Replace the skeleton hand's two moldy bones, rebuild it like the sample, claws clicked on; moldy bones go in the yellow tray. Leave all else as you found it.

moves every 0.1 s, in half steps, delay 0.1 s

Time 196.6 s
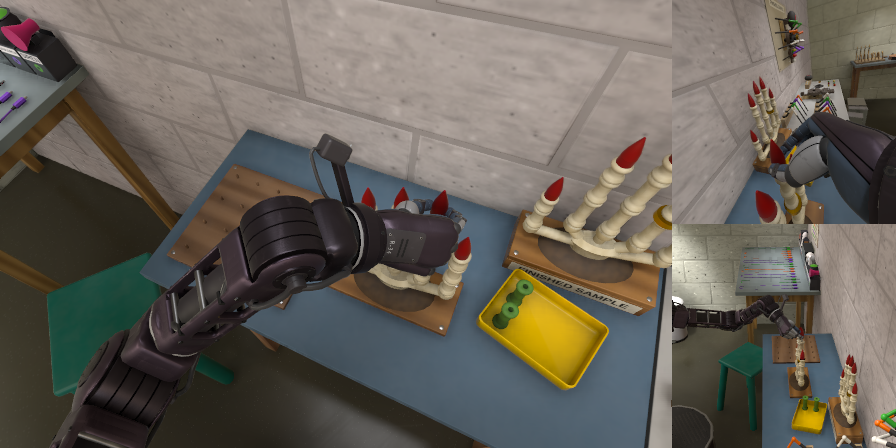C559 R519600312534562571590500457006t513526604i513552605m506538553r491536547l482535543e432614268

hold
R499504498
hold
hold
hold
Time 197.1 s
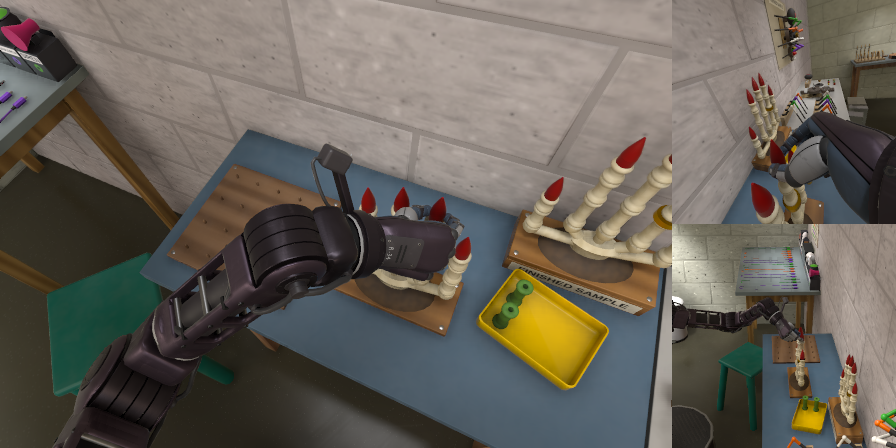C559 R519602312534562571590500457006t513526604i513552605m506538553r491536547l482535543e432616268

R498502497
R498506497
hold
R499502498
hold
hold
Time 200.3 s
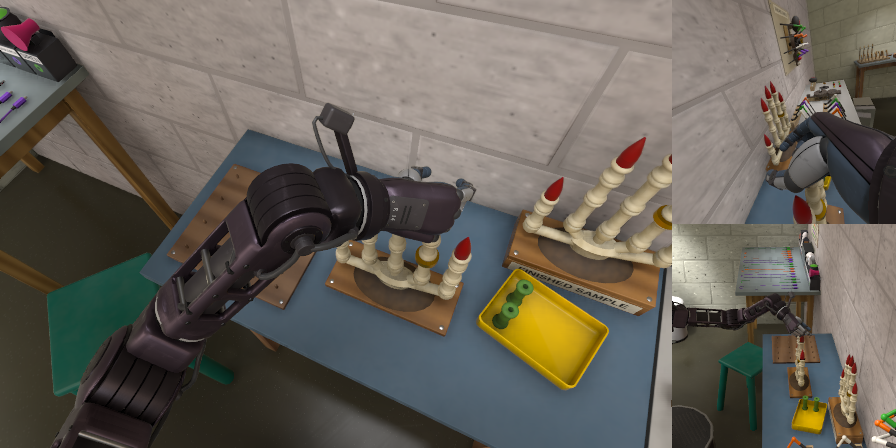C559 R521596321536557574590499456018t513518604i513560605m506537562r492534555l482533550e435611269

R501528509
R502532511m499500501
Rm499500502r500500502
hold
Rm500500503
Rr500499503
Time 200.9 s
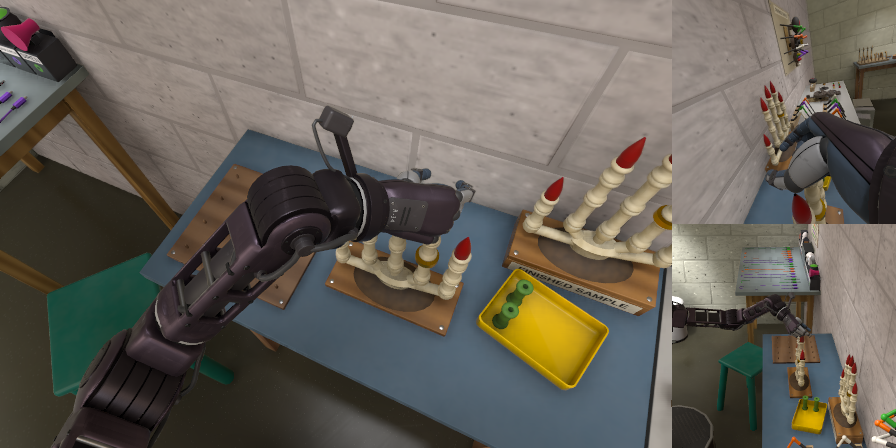C559 R521597320537558573590498456017t513518604i513560605m505536561r492534554l482533550e436611269

Rm500501503
R501522509m500501503r500499504
R501512504
R498494501r500500504
R497474499m500501503
R491460479m500501502
R478460445m500501500
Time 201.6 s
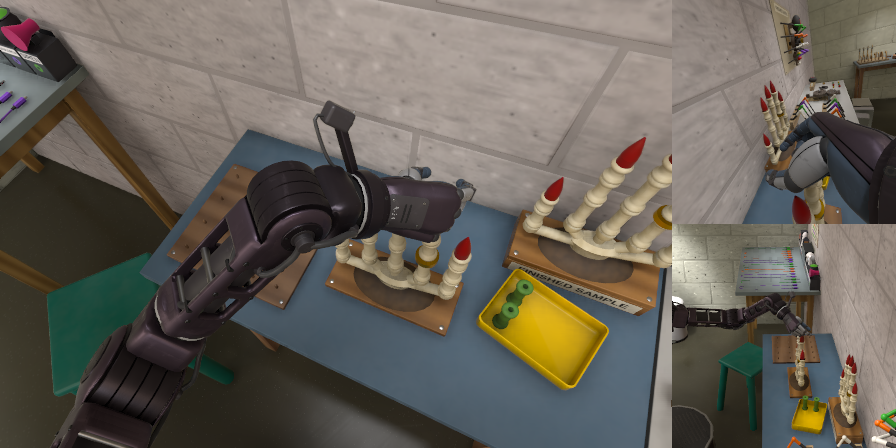C559 R521594321536558573590500457018t513518604i513560605m505537564r492533558l482533550e435608270

R474482414m500500498r500500498
R488514400
R507542399
R518560401
R517568410r500501499
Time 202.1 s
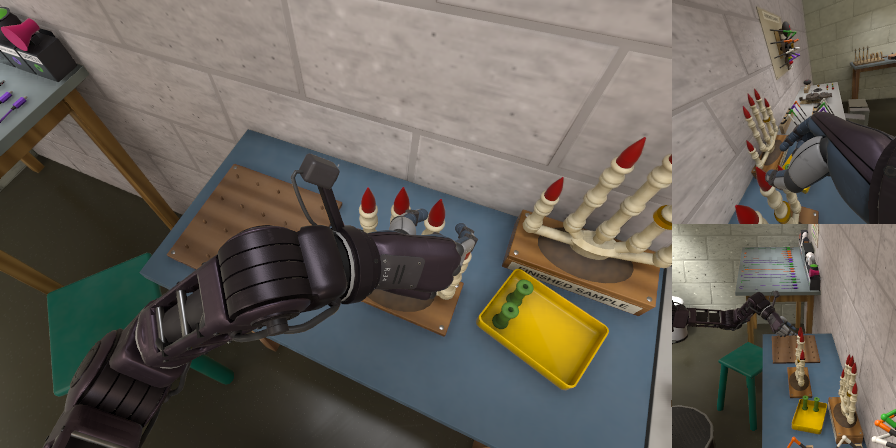C559 R519596299536557574590500457018t513518604i513560605m505537563r492533556l482533550e431617267

R513570419500500500500
R510560436
R508544454
R504526473
hold
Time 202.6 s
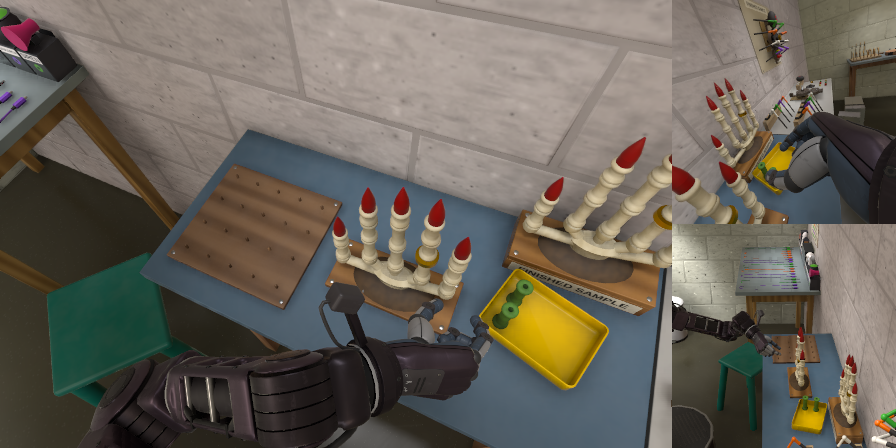C559 R522611283535557574590500457018t513518604i513560605m505537563r492534556l482533550e432628262

hold
hold
hold
hold
hold
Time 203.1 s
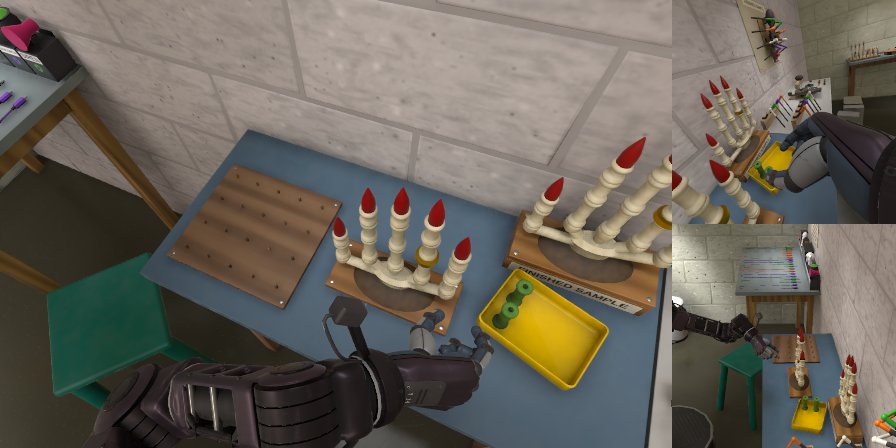C559 R522611283535557574590500457018t513518604i513560605m505537563r492534556l482533550e432629262

hold
hold
hold
hold
hold
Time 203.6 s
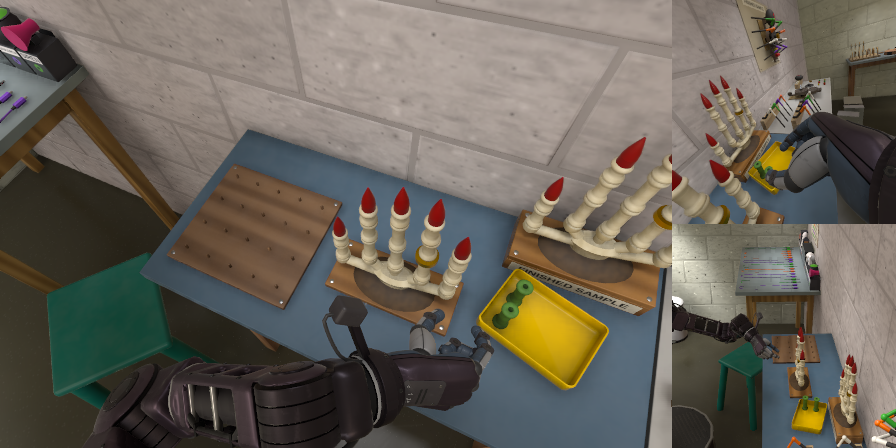C559 R522611283535557574590500457018t513518604i513560605m505537563r492534556l482533550e432629262

done
